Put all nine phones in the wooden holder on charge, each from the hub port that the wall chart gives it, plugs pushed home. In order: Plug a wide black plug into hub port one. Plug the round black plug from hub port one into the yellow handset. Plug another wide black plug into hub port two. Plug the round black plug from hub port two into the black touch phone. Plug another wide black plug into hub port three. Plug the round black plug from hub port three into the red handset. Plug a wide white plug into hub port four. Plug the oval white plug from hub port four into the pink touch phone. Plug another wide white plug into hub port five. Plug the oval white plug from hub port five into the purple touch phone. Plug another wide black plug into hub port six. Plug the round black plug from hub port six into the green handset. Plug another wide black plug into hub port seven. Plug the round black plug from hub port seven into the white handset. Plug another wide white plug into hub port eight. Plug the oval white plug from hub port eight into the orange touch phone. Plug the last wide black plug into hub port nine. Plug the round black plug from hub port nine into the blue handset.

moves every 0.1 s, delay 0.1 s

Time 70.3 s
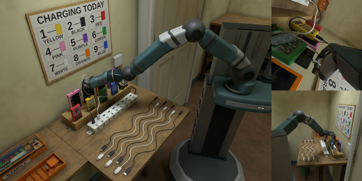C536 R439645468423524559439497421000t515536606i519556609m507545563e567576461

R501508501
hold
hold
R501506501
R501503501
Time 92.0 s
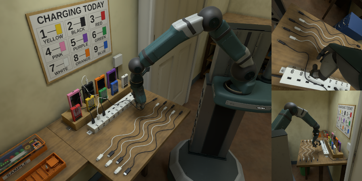C536 R506669458471581551546558433011t517528606i517566608m507544574e580562456

R524499519498487473500
R524499519496488472500
R523499518495489473500
R522500517493490475500
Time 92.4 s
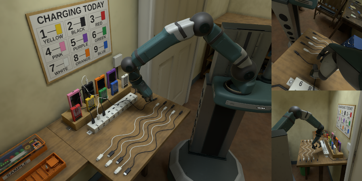C536 R517669466495589544576532444011t517528606i517566608m507544574e573568459

R520503516493492477500
R517509513494496483500
R512514511497499490500
R507515507498500495500
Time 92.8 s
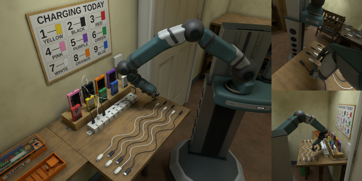C536 R526672472516592536586505450011t517528606i517566608m507544574e567576463

R504513504
R502508502500501500500
hold
hold
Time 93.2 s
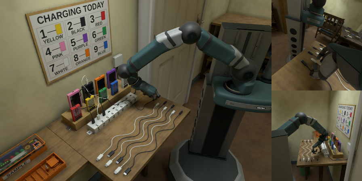C536 R527676474519592535586502450011t517528606i517566608m507544574e565579465

hold
R504509507499501500500
R508519515498502500500
R509522518498503500500
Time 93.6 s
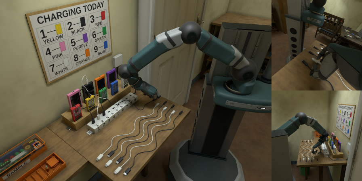C536 R529678476519592534586501449011t517528606i517566608m507544574e565579465

R508519516498502500500
R507516511499502500500
R505513507
R503510504500501500500
